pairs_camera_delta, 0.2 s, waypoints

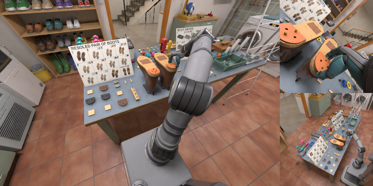R 213 -179 599, -1 64 77, -38 -71 59, 51, tips 13 7 105, 17 70 105, 3 70 105. Base. Head -22 50. Camera 553, 0 -64 -77

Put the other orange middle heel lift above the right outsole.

position x=+0 y=+3 z=+3 grip=-15 thumb thumb_x=+2 thumb_y=+28 thumb_z=-5 index index_x=+0 index_y=-19 index_z=-3 middle middle_x=+0 middle_y=-11 middle_z=-2 | base forward=+0 left=+0 turn_left=+0.0 | head pan=+0.0 tilt=-0.1
